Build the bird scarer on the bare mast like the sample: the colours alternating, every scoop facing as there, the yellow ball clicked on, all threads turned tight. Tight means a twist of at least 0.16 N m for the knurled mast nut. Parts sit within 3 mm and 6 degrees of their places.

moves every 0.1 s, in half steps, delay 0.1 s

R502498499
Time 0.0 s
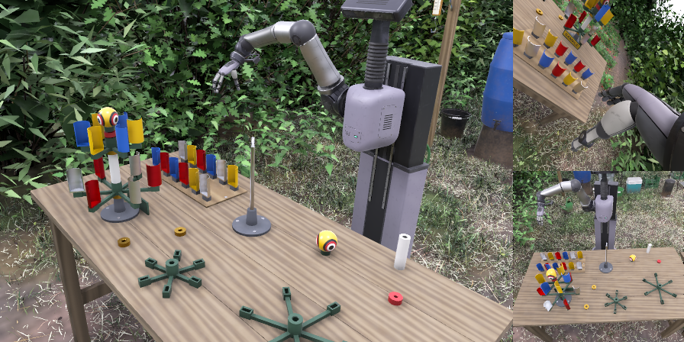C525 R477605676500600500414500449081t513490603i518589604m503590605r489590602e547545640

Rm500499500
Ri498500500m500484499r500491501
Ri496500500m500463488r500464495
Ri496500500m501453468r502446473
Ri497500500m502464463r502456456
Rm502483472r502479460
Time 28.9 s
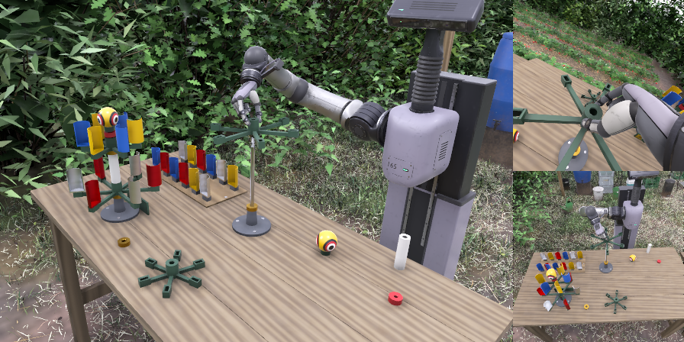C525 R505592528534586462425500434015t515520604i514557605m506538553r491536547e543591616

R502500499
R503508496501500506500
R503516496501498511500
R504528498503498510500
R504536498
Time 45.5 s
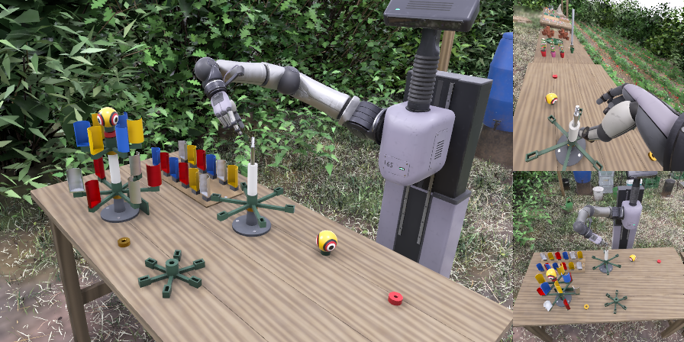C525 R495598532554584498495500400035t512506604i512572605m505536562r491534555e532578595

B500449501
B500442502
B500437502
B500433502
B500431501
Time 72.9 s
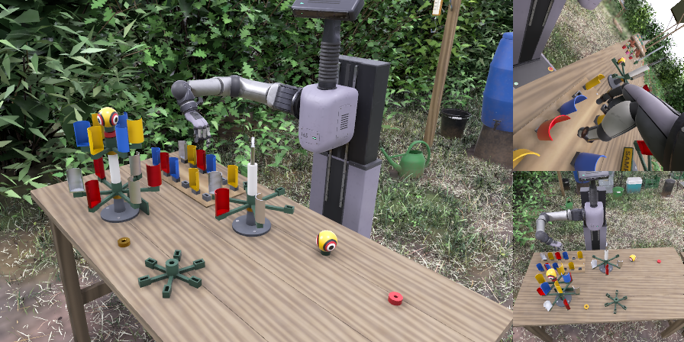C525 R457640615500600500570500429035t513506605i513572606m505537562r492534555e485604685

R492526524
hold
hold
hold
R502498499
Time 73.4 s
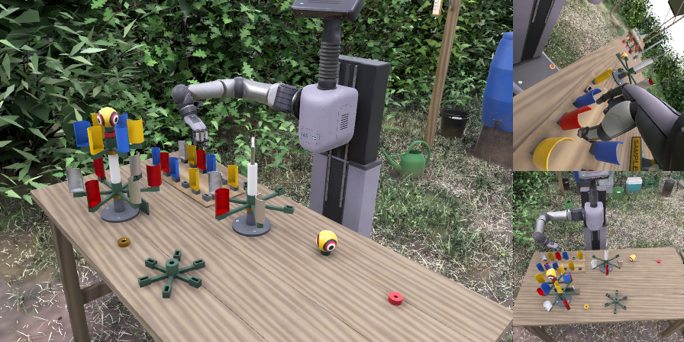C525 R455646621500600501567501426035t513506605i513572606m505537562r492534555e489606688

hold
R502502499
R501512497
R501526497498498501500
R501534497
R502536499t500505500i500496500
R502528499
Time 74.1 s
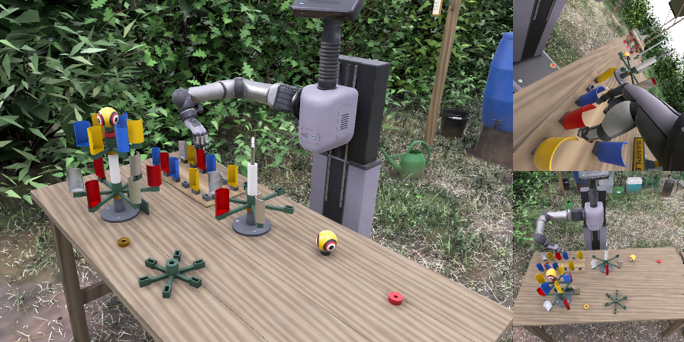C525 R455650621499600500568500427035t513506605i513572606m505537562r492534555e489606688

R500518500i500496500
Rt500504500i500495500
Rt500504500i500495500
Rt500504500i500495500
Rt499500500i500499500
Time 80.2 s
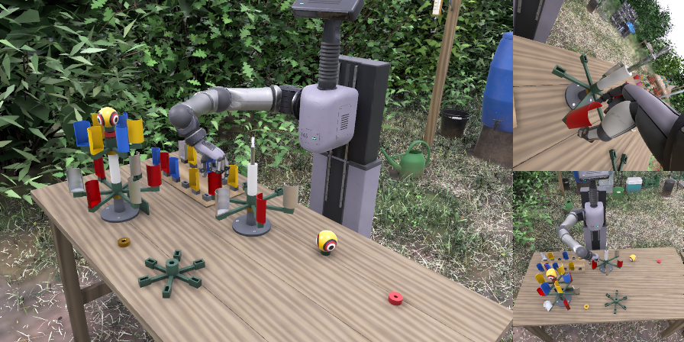C525 R478637535499600501597502474036t513506605i513573606m505537560r492534554e474598608

R503464501i500499500
R499452512
R492452530
R476462565500506500500e475492563
R462474601500512500500e465502608
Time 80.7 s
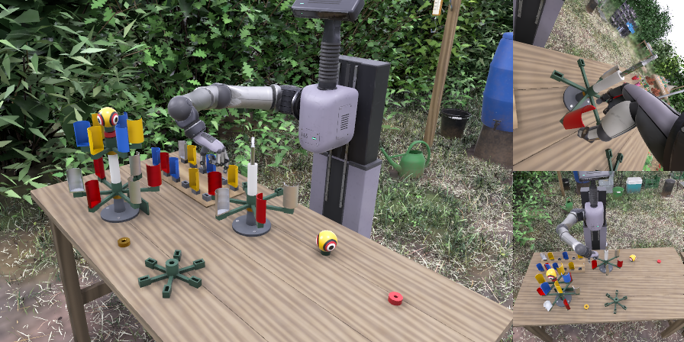C525 R477630536499600501597502474035t513506605i513572606m505536562r492534555e474595609

R451488628500518500500e464508633
R447498643500520500500e474512648
R446504646499522498500
R446508646501522497500
R445512644502520499500
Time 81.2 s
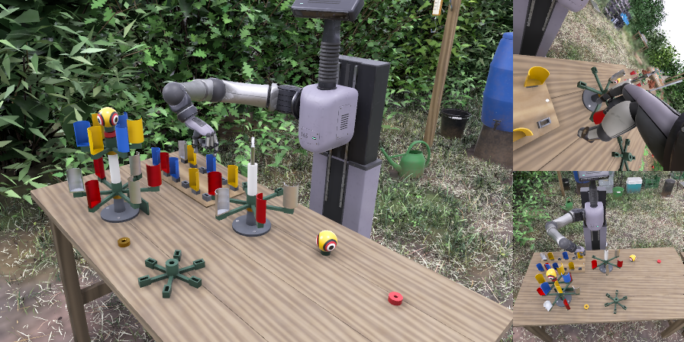C525 R467628562499600500593501462035t513506605i513572606m505536562r492534555e467596636

R445514644500520500500
R445518644500520500500
R445520644500520500500
R444520642502520499500
R444522642502522499500
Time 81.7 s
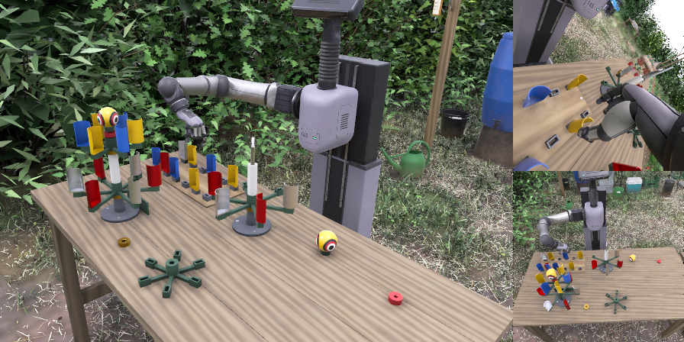C525 R454631594499600500586501448035t513506605i513572606m505536562r492534555e472599664

R444524642500522500500
R444526642500522500500
R444530642500520500500
R446532637500518500500
R454536620500514500500
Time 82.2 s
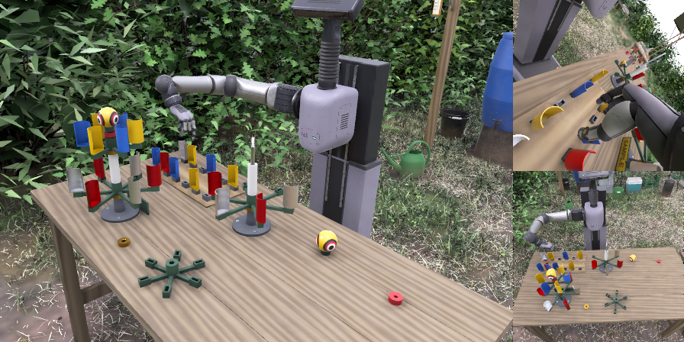C525 R442637625500600500576500435035t513506605i513572606m505536562r492534555e481602680

R462536596502510499500
R475532563
R486526536503502501500
R494516514
hold
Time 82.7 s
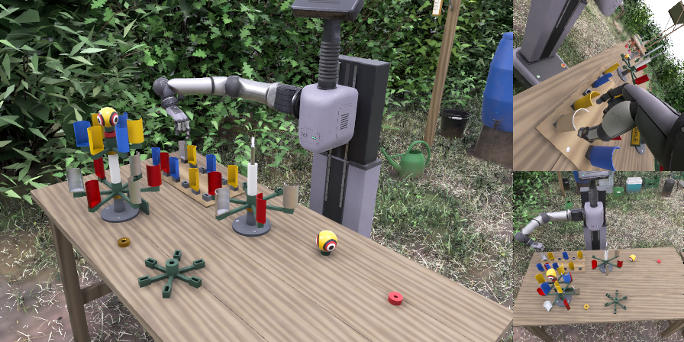C525 R434644644501600500571499430035t513506605i513572606m505536562r492534555e484604683

R502502499
hold
hold
R501508497500504500500
R501520497500508500500t500504500i500498500
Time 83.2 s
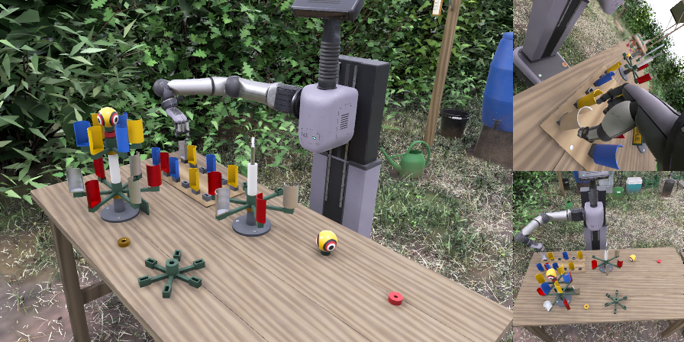C525 R434646645500600500571500430035t513506605i513572606m505536562r492534555e484604683

R501532497i500497500
R501536497500506500500t500504500i500497500
R501530497t500504500i500497500
R502522499t500504500i500496500
Rt500504500i500495500
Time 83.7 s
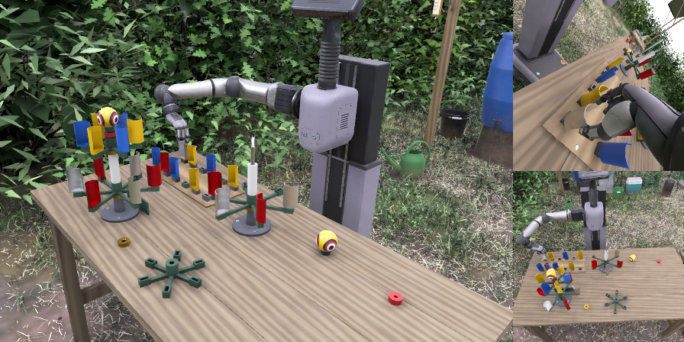C525 R433652645500600500568500427029t513510605i513569606m505536562r492534555e484605684

R502504499t500504500i500495500
Rt500501500
Rt500504499i500495499m500500499
Rt501509499i501490498m500500498r500500498
R500496500t501513498i501487498m500500497
R502482499i501488498m500500497r500500497
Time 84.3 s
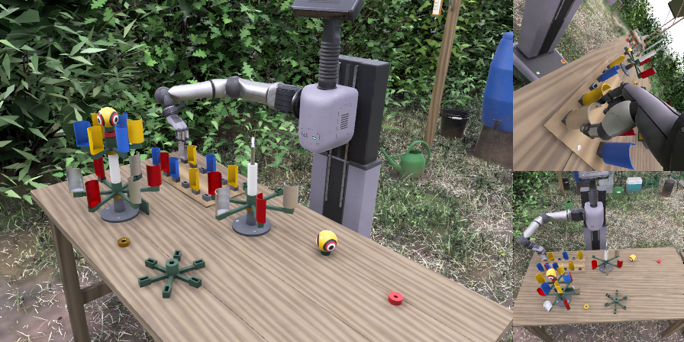C525 R433653645500600500568500427024t513513604i513564605m505536561r492534555e484605684

R502460499t500515498i501487498m500500497
R503428496i502486497m500500497r500500498
R503400496t501515497r500500498
R507378492500506500500t501515497i502485497m500500497r500500498
R512370488500512500500r500500498
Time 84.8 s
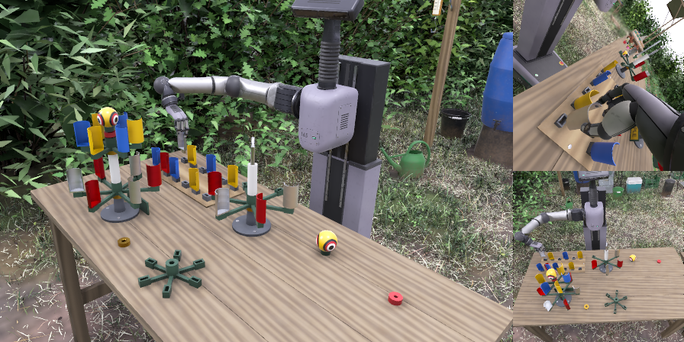C525 R434641645500600500568500427023t512514604i513563605m505536557r492534551e484604684

R520394477500516500500m500500497r500500498
R531428463500516500500r500501498
R548468439500516500500
R565492413500518500500m500501499r500501498
R580504390500522500500
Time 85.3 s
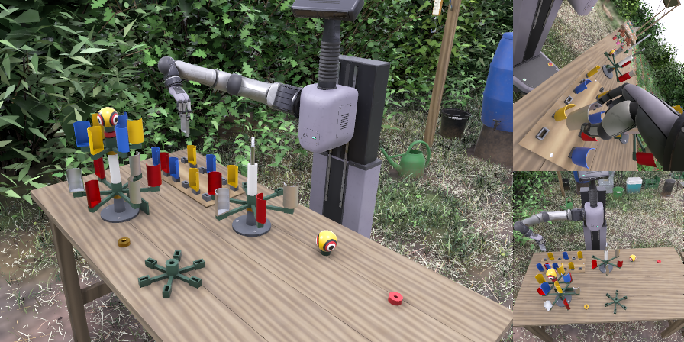C525 R440623637500600500559500420023t512514604i513563605m505536554r492535548e485602685

R589506377500524500500
R594504372497526499500
R595502370497526499500
R595502370497526499500
R594502368499526498500
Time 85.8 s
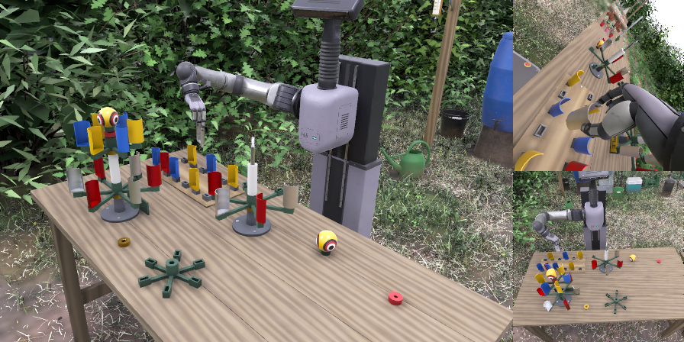C525 R458624611499600500544501410024t512514604i513563605m505537553r492535547e487604687

R594502368499526498500
R594502368497526499500e454482442
R596502367498524501500e447486428
R596504367497522499500e445480409
R595506365497516499500e443478392
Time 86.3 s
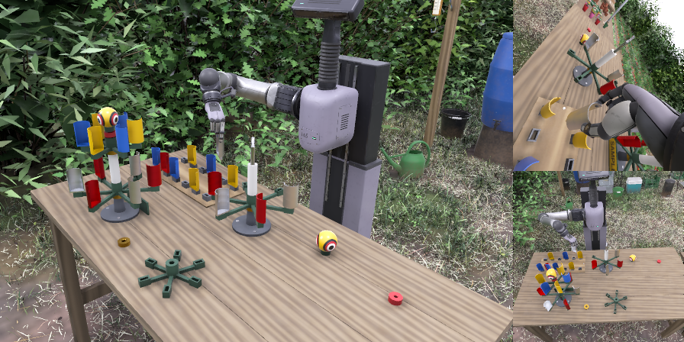C525 R478625583499600501526501403024t512514604i513563605m505537553r492535547e479600677

R592510369t502515497r500501500
R582516385
R567520405
R547522435
R530522461
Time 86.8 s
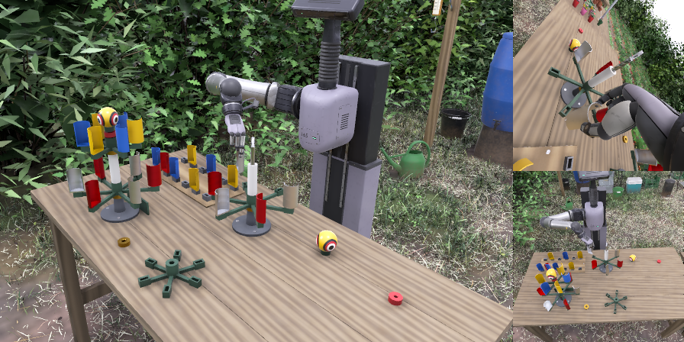C525 R495628559500600501521501402024t513514604i513563605m505537553r492536547e469595653

hold
hold
hold
R502500499
hold
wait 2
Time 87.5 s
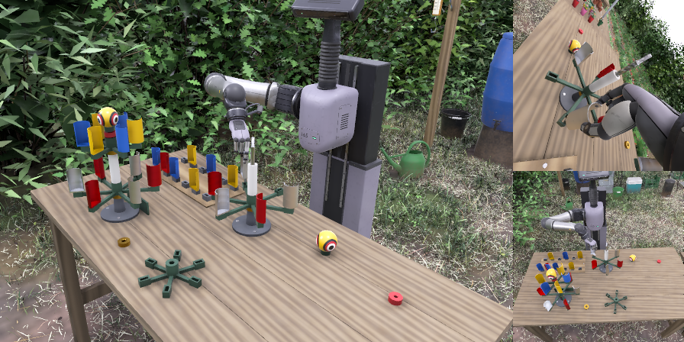C525 R498630555500600500521500402024t513514604i513563605m505537553r492536547e468594648

R504508498
R504516498502498499500
R504526498
R504530498
R502528499
R499522498500498500500
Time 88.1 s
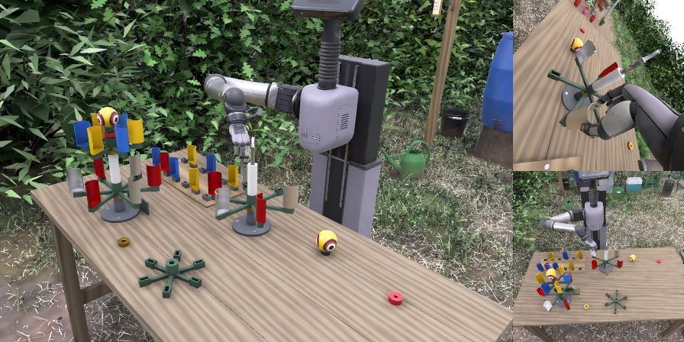C525 R498634555501600501522501402024t513514604i513563605m505537553r492536547e468595648

R486512494500484500500e498514496
R472506487500466500500e497520488
R453500476500444500500e495520471
R441500464500430500500e494522450
R436500451498418501500e495522420
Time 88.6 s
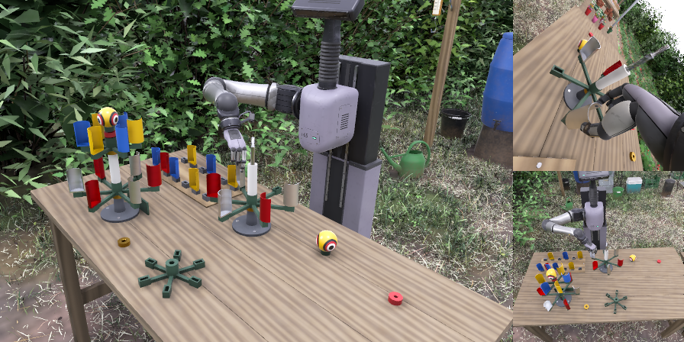C525 R494637554501600501537501407024t513514604i513563605m505537553r492536547e468599646

R436500440498410501500e501518391
R445500433498410501500e510516369
R455498431498414501500t501512498i501489498
R470498437498426501500t500504500i500496500
R479498448499442503500t500499500i500501500
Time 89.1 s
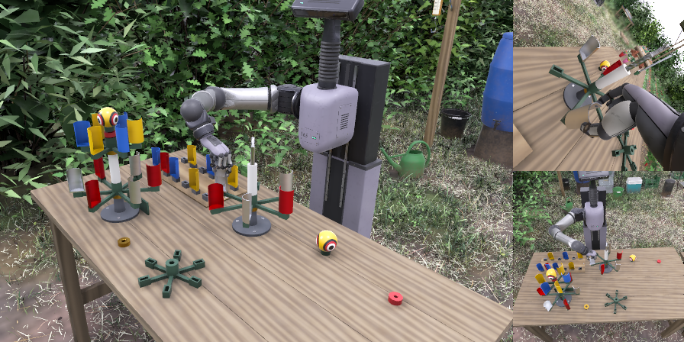C525 R481637541501600501585500447024t513514604i513563605m505537553r492536547e468602623

R489498468499464503500t500498500i500502500
Rt500497500i500503500
Rt500496500i500504500
Rt500494500i500506500m500499504r500499504
Rt500496500m500500505r500498505
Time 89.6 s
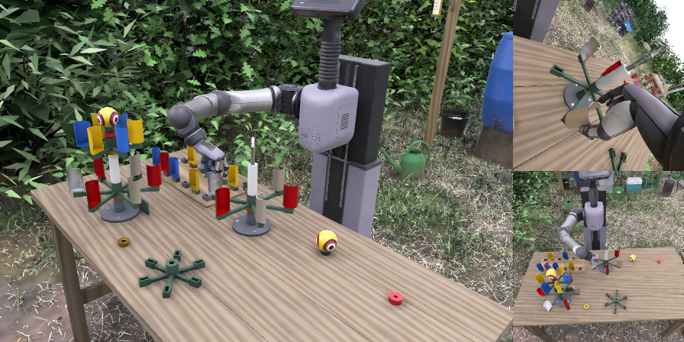C525 R478637534500600500596500472029t513510605i513567606m505537553r492536547e473601608

Rm500500506r500498506
R502496499500500500500m500500505r500499504
R502482499m500500504r500500503
R503468501m500500503r500500502
R499456507
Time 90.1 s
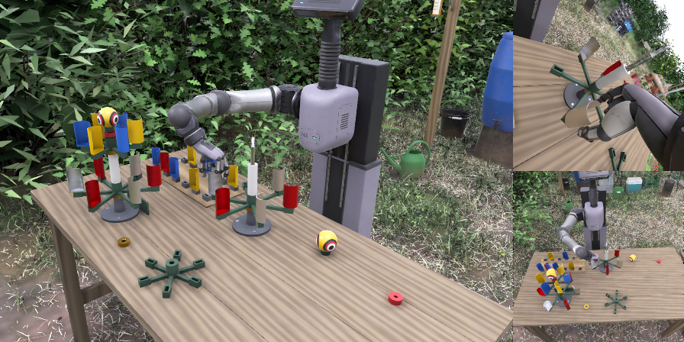C525 R477636534500600500596500472035t513506605i513572606m505537560r492534554e474601608

R494456520
R475464550500506500500e481492549
R460476582500512500500e469500579
R443486607500518500500e466508610
R435496623500524500500e471510623
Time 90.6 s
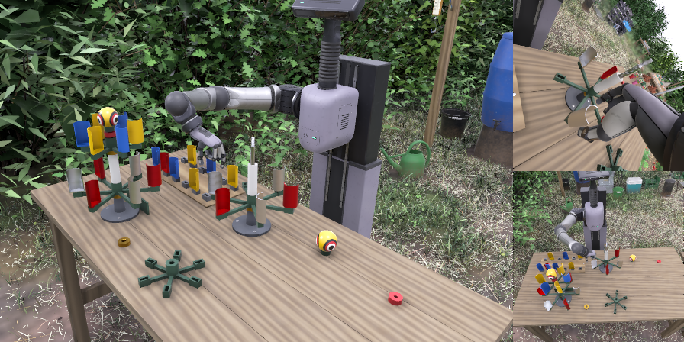C525 R474629541500600500595500469035t513506604i513572606m505537562r492534555e471598615

R428504626500528500500e480510629
R422512624502530499500e491510620
R419516621502528499500e500512611
R417520618500528500500e507512597
R414522617500528500500e508510585
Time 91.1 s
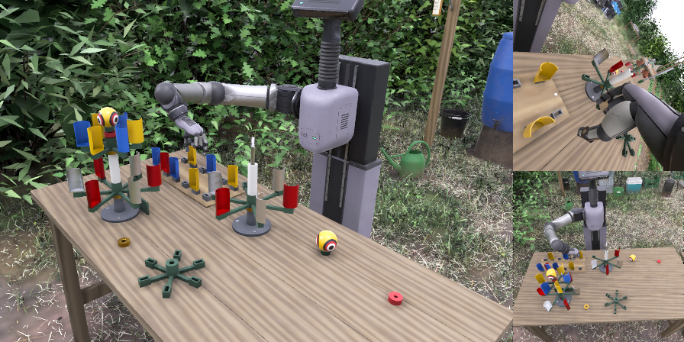C525 R457630568500600500587500451035t513506604i513572606m505537562r492534555e467601641

R413526615501528502500e511514574
R413524613503528501500
R412530611501528502500
R412532611500526500500
R414536608500524500500
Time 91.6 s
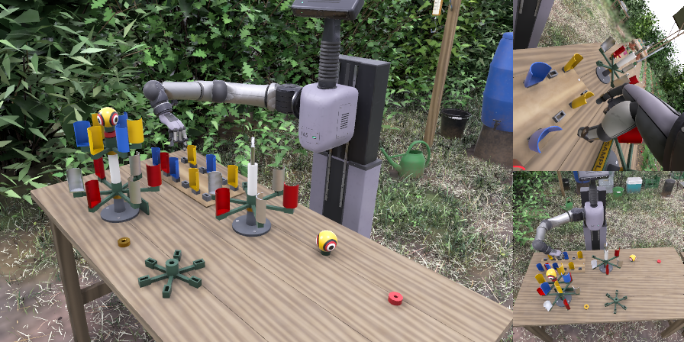C525 R438635593500600500575500434035t513506604i513572606m505537562r492534555e470603657

R429538592
R445538571
R464532546
R481526525
R494516510
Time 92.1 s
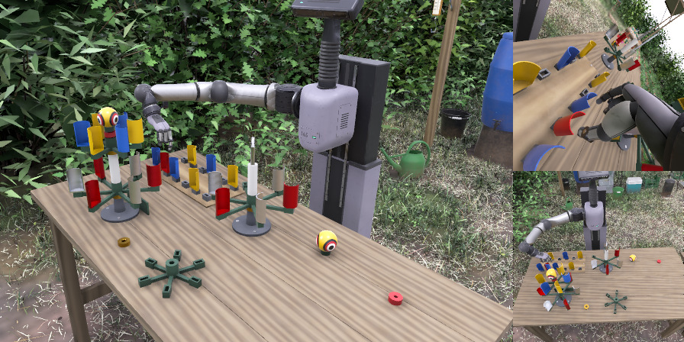C525 R423643611500600500568499426035t513506604i513572606m505537562r492534555e470604660

R499506503
hold
hold
hold
R502508499
R502518499
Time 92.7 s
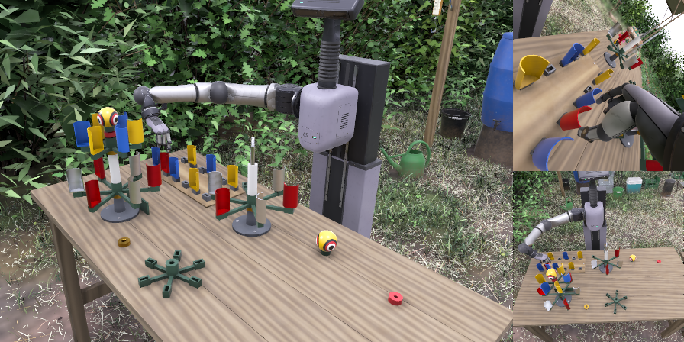C525 R422646613500600500568500426035t513506604i513572606m505537562r492534555e470605659

R502530499
R501534497501500502500t500504500i500497500
R504532498t500505500i500496500
R504522498i500496500
Rt499504500i499496500
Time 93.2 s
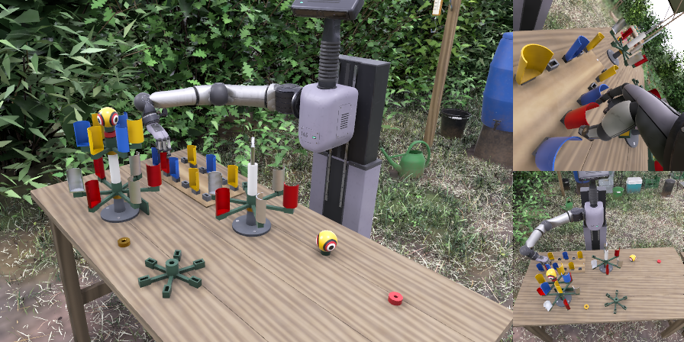C525 R422652613500600500568501426030t513510605i513569606m505537562r492534555e470606659

R502504499t499504500i499495500
Ri500495500
Rt500499500i500497500
Rt501505499i501494499
R502496499t501511498i501490498m500500497r500500498
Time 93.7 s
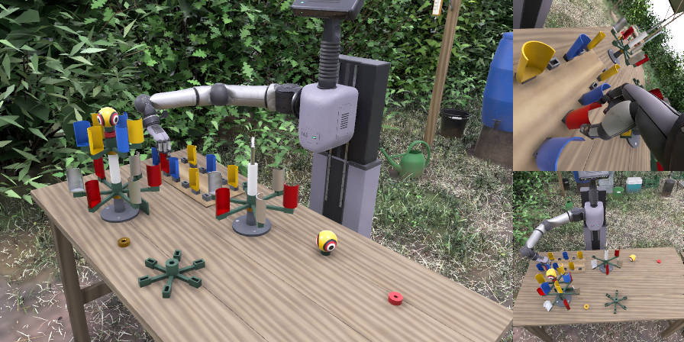C525 R422653612499600500568501426026t512512605i512565606m505537562r492534555e470607659

R502480499t501516497i502486497
R502460499r500500497
R502428499t501515498i502485497m500500497e498484501
R504400498r500500498e500476496
R509376496m500500497r500500498e498470492
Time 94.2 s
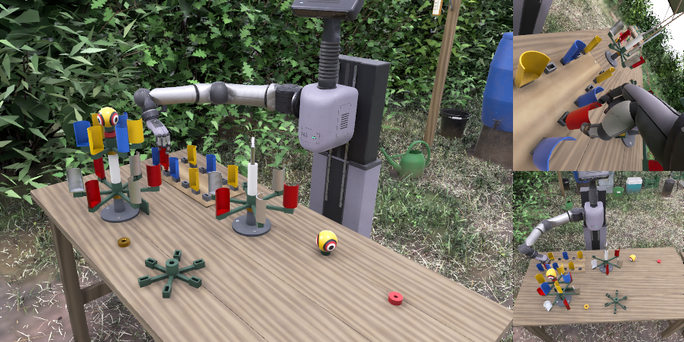C525 R422646612499600500568501426024t513514604i513563605m505537558r492534552e470605659

R516366492500502500500
R526388485500506500500m500500498r500500498
R540422476500510500500
R560464460500518500500m500500498r500501498
R583492442500522500500
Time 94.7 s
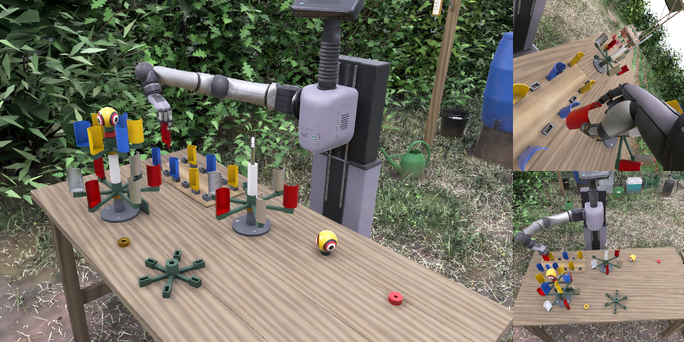C525 R427623609499600500565501424024t513514604i513563605m505537555r492534549e471599659

R607506424499528498500
R622508412499530498500m500501498r500501499
R629506404499534498500
R630504402499534498500
R628502402497534499500e500502500
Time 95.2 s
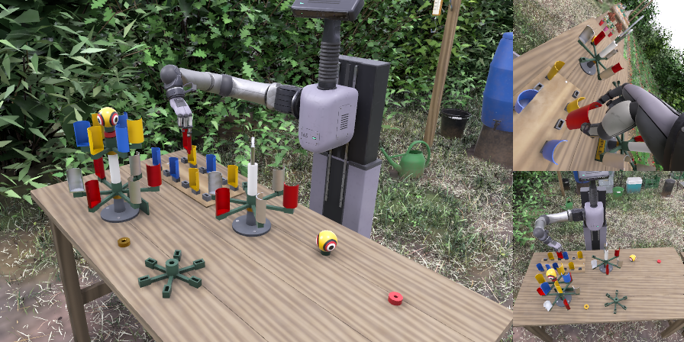C525 R450624593499600501547501412024t513514604i513563605m505538552r492536548e475600670

R628502402497534499500e492500484
R628502402497532499500e485496469
R629504400497530499500e478488451
R627508401499522498500e473484431
R625510404499514498500e472484414
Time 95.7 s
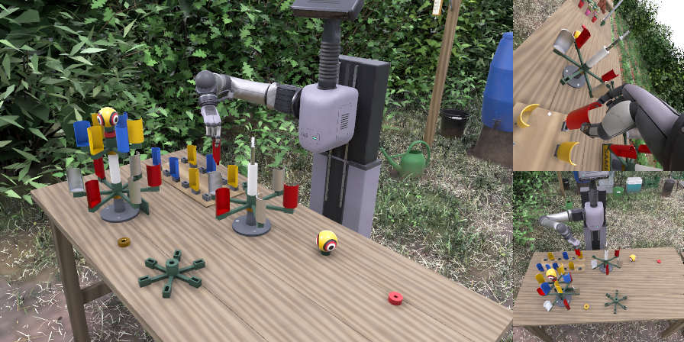C525 R477624572499600501525501403024t513514604i513563605m505538552r492536548e473599666

R611516417
R591520431
R561522455
R536520474
R517514490
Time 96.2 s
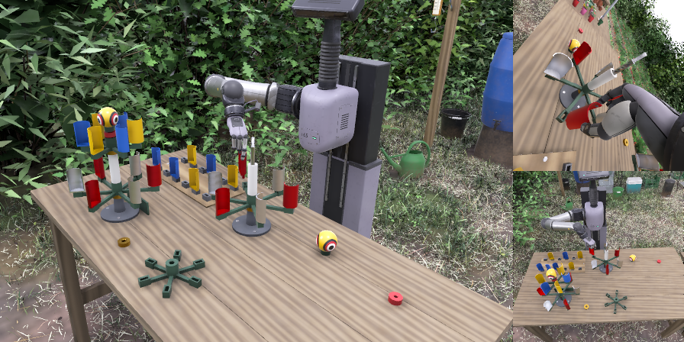C525 R497628556500600501521501402024t513514604i513563605m505538552r492536548e468596649

Rt503515497i501486497r500501499
hold
hold
R501508497
R503516496501502502500t500514497
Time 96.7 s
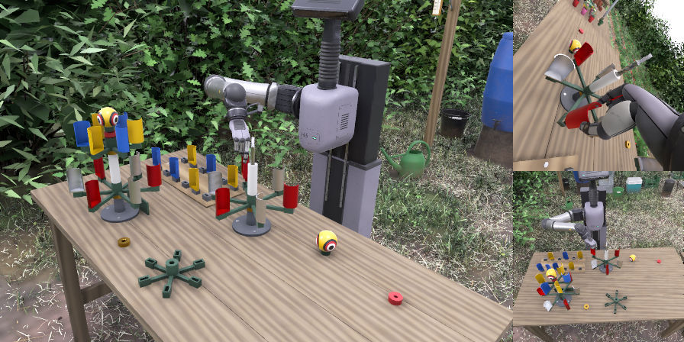C525 R498630556500600501521501402024t515514604i513563605m505538552r492537547e468596648

R503526496
R504532498
R502530499
R499524498500496500500
R486514494500482500500
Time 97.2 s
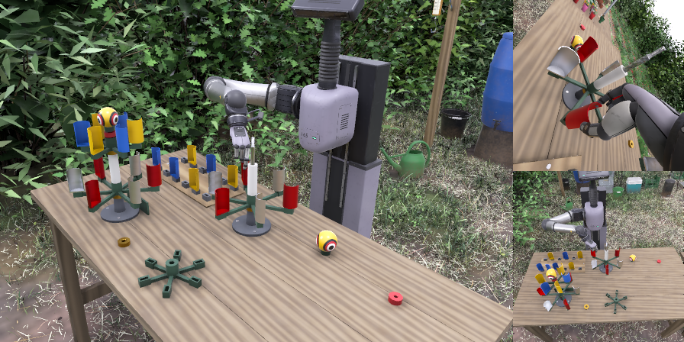C525 R498636555500600501520501402024t514514604i513563605m505538552r492537547e468597647

R470506488500466500500e498518487
R454502478500446500500e496520478
R445500469500436500500e495522453
R447500463500434500500
R457498465500442500500
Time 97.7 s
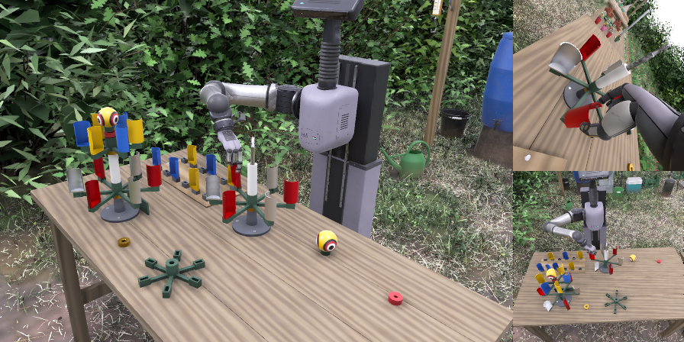C525 R490637551500600501550501413024t514514604i513563605m505538552r492537547e467601644

R475498476500462500500t499515498
R489498487
hold
hold
hold
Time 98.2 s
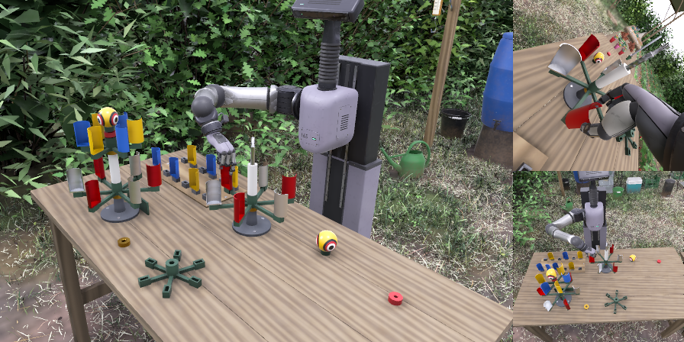C525 R485637548500600501567501426024t513514604i513563605m505538552r492537547e467602636

R501500497500498500500t501507499i501493499
R499500498500496500500t501500500i500499500
Rt500498500i500501500
R501498497t500497500i500503500
Rt499497500i500504500
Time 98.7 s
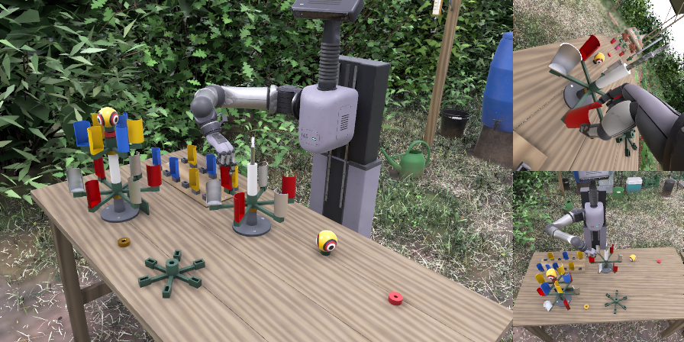C525 R485637547500600501568501427027t513512605i513565605m505538552r492537547e467602635

Rt500494500i500507500m500499502r500499502
Rt500496500m500499505r500499504
Rt500497500r500499504
Ri500501500m500500505r500499505
Rm500500505r500499504
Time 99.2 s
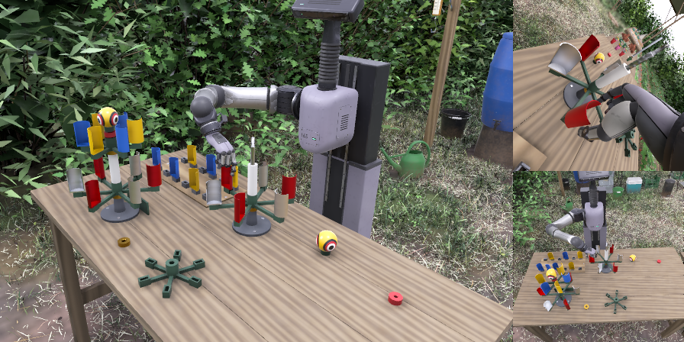C525 R484637547500600501568501427035t513507605i513572605m505537557r492535551e467602635

Rm500500505r500499504
R503496501
R503482501
R502466499500502500500t500504500i500496500
R495456498502516499500
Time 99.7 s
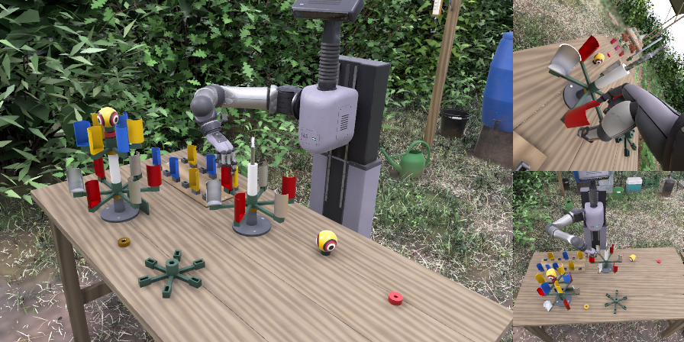C525 R484636547500600501568501427036t513506605i513572605m505537562r492534555e467602635

R487458495503534496500t500508500i500491500m500500498r500500499
R477474493504548494500t500501500i500498500m499500500r500499500e500490513
R468490493504556494500t500506500i500494500m500500499
R463502491505560491500t500499500i500503500m500500501r500500501
R461506492505562491500
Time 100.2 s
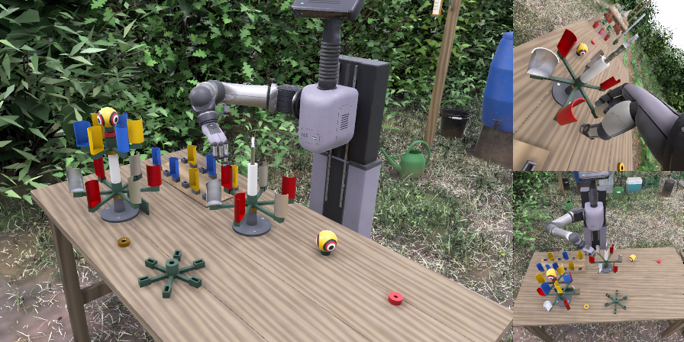C525 R480630546504600503545501411025t513513605i513564605m505537561r492533555e467599637

R463504491502562490500
R461502492500562491500
R462500494500562491500e501498515
R462498494500562491500
R462494494500562491500
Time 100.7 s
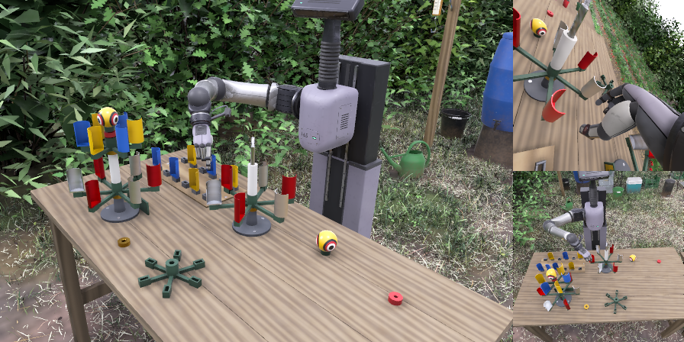C525 R471631545512599501500501400029t513511605i513568605m505537562r492534556e467597641

R459492493498562492500
R462490494497560493500
R462492494496560491500
R463496493494560492500
R464504495494562492500e500500500
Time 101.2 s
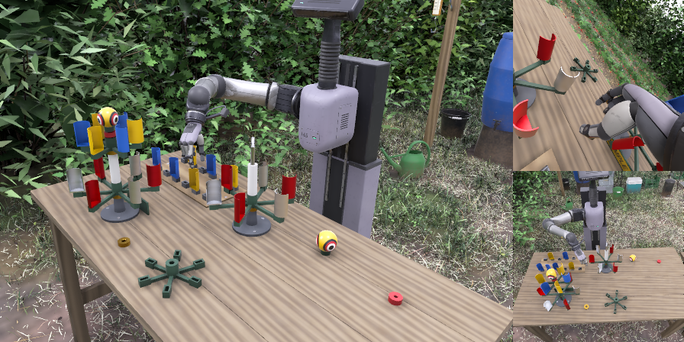C525 R463629543518598492456501410029t513511605i513568605m505537562r492534556e468595642

R471512496495558494500
R481520498495552494500
R490518498496540495500
R497514499496526497500
R500506500497514499500
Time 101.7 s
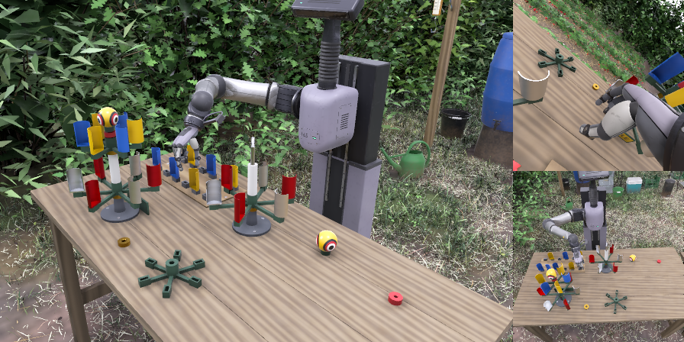C525 R457632542518597482425501433029t513511605i513568605m505537562r492534556e468595642

R502502499500506500500
hold
hold
hold
B503502500
